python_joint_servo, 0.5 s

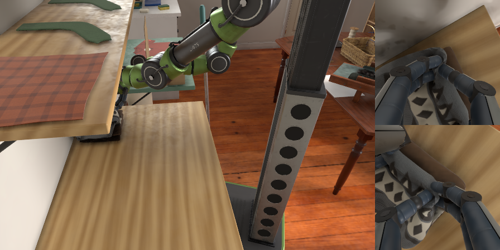R joints -17 17 77 39 -47 116, 656 17 80, 35 14 -93, -44 -85 -29, 0, tips 0 -16 142, 12 -1 145, -12 -2 144. L joints -12 42 42 29 -68 76, 756 56 82, 38 15 -91, -17 -96 -23, 0, tips 0 9 142, 12 -3 146, -12 -8 142. Torso joints 709. Base. Camera 46 928 784, 22 -76 -61, -96 -27 -1
right.servo_j([-0.305, 0.288, 1.349, 0.681, -0.818, 2.033])
right.gripper.move(0.000)
right.move_thumb(0.000, -0.016, 0.142)
right.move_index(0.012, -0.001, 0.145)
right.move_middle(-0.012, -0.002, 0.144)
left.servo_j([-0.215, 0.728, 0.740, 0.507, -1.191, 1.318])
left.gripper.move(0.000)
left.move_thumb(0.000, 0.009, 0.142)
left.move_index(0.012, -0.003, 0.146)
left.move_middle(-0.012, -0.008, 0.142)
torso.move(0.709)
base.move(0.000, 0.000, 0.000)

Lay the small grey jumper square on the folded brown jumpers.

right.servo_j([-0.299, 0.285, 1.388, 0.664, -0.857, 2.048])
right.move_thumb(0.000, 0.007, 0.131)
right.move_index(0.012, -0.022, 0.132)
right.move_middle(-0.012, -0.020, 0.133)
left.servo_j([-0.216, 0.706, 0.806, 0.506, -1.222, 1.348])
left.move_thumb(0.000, -0.013, 0.128)
left.move_index(0.012, 0.021, 0.132)
left.move_middle(-0.012, 0.003, 0.137)
base.move(0.000, 0.000, -0.001)
